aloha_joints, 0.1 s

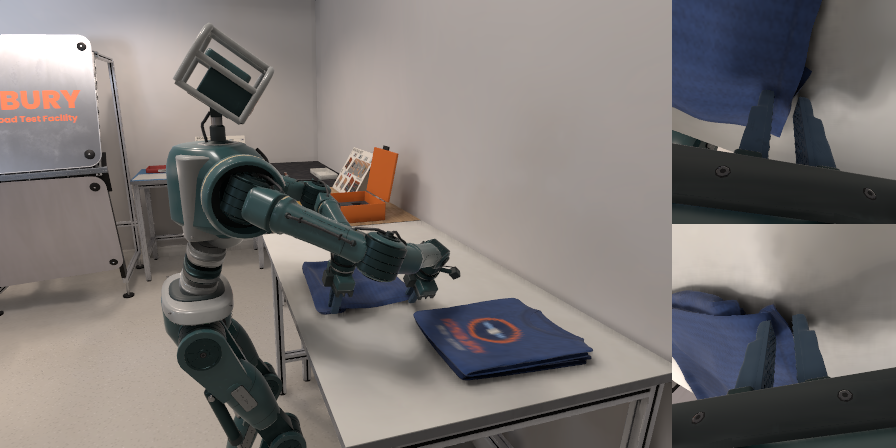R joints 66 43 -86 79 -74 54 30, 523 -147 25, 5 56 -83, -9 -82 -56, 17. L joints 73 -15 -102 78 -97 92 91, 290 -118 23, -11 23 -97, -10 -97 -22, 19. Torso joints 421. Base. Camera -105 -1127 581, 36 89 -28, 93 -37 -1
[1.268, -0.270, -1.787, 1.362, -1.693, 1.607, 1.586, 0.17, 1.158, 0.744, -1.502, 1.374, -1.294, 0.944, 0.519, 0.15, 0.421, 0.000, 0.000, 0.000]

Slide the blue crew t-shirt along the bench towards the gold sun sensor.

[1.272, -0.278, -1.782, 1.356, -1.688, 1.613, 1.585, 0.42, 1.163, 0.754, -1.500, 1.383, -1.292, 0.951, 0.520, 0.42, 0.421, 0.000, 0.000, 0.000]
